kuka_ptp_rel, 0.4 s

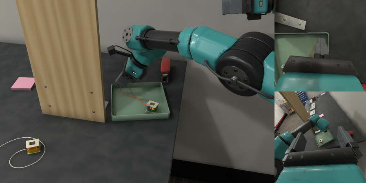R joints -14 0 143 22 -45 157, 490 -263 345, 98 3 -18, 0 -98 -18, 94. L joints -28 83 33 131 -52 59, 805 -221 53, 57 10 -82, 17 -99 0, 0. Camera 524 600 607, 22 -79 -57, -96 -26 0

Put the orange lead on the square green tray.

L: PTP_REL {A1 0.30, A2 0.91, A3 -0.54, A4 -0.22, A5 0.44, A6 0.15}
L: GRIP(0.3)
